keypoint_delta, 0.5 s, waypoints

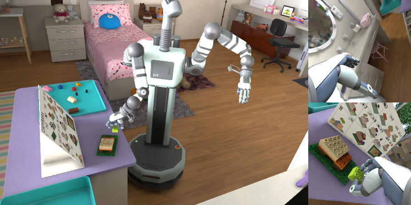R -163 846 1043, -1 100 0, -100 -1 1, 16, tips 13 19 91, 14 59 91, 6 38 53, -9 36 47. L 518 648 1133, 0 100 0, 14 0 99, 81, tips 13 10 103, 18 -89 104, 3 -90 105, -11 -90 102. Base. Camera 1688, 3 53 85, 100 -6 0

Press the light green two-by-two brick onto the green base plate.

R500542499485500498515500498t500507497i502491497m500499502r500500500 B500499500
